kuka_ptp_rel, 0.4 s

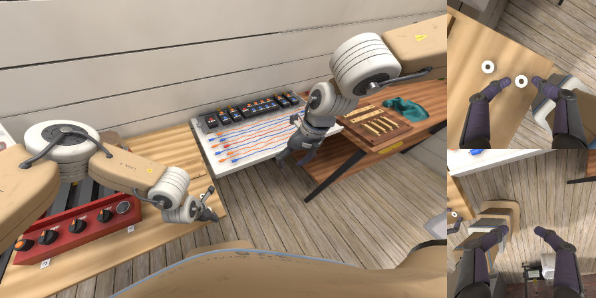R joints 125 37 -126 125 -64 15 -97, 327 -272 1049, -1 1 -100, -1 -100 -1, 45, tips 0 -31 146, 0 30 146. L joints 80 -1 -121 108 -51 -36 -124, 285 17 856, 24 -24 -94, -71 -70 0, 36, tips 0 26 146, 0 -26 147. Torso joints 591. Base. Camera 93 -13 1455, 63 -10 -77, -15 -99 0

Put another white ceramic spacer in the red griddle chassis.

R: GRIP(44.6)
L: GRIP(26.1)
L: SET_thumb({thumb_x 0.0, thumb_y -4.4, thumb_z -0.6})
L: SET_index({index_x 0.0, index_y 5.0, index_z -0.2})
